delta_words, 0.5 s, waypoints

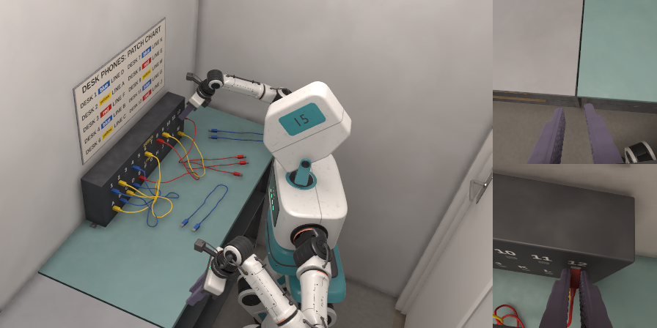R -113 1314 1760, -46 87 19, 36 -1 93, 13. L -4 1257 841, -40 91 7, 16 0 99, 28. Camera 1472, 8 66 75, 99 -12 0

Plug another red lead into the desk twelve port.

R left 12 away 5 tipleft 1 close 13 L left 1 down 1 away 1 tipaway 0
